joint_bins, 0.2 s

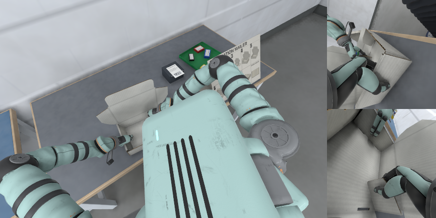R joints 91 39 -121 96 21 -28 84, 504 -79 40, 24 -13 -96, 53 85 2, 0, tips 15 34 104, 18 45 105, 5 40 104. L joints 90 50 -125 103 -19 -7 78, 449 128 37, 34 3 -94, -1 100 3, 18, tips 12 -23 103, 18 -53 104, 4 -54 104. Torso joints 281. Base. Camera 58 69 842, 49 -23 -84, -49 -87 -5

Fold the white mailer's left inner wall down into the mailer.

128 128 128 128 128 128 128 0 127 128 127 128 128 128 128 130 128 107 142 153 126 112 143 118 5 128 128 128 128 128 128 128 128 128 128 128 128 128
